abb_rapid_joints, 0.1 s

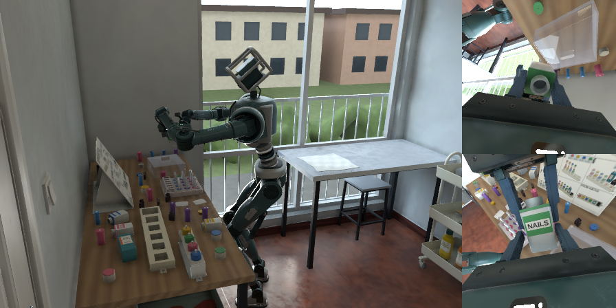R joints 65 43 -67 108 -85 48 -25, 470 -14 217, 17 80 -57, 98 -21 0, 62. L joints 79 28 -70 88 104 -79 136, 480 6 239, -12 -56 -82, 98 -21 0, 45. Torso joints 369. Base. Camera -79 2054 853, 10 -94 -32, -99 -11 1
T_ROB_R: MoveAbsJ [64.8,43.3,-67.3,108.0,-85.5,47.8,-24.5], vmax, fine, tool0;
T_ROB_R: g_MoveTo 62.3;
T_ROB_L: MoveAbsJ [79.0,27.6,-69.5,87.6,103.9,-79.4,135.9], vmax, fine, tool0;
T_ROB_L: g_MoveTo 45.1;
Set_torso [368.8];
Set_base [0.0,0.0,0.0];

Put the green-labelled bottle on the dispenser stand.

T_ROB_R: MoveAbsJ [64.9,44.8,-66.4,108.8,-84.0,48.6,-25.3], vmax, fine, tool0;
T_ROB_L: g_MoveTo 29.8;
Set_base [-0.1,0.1,0.0];
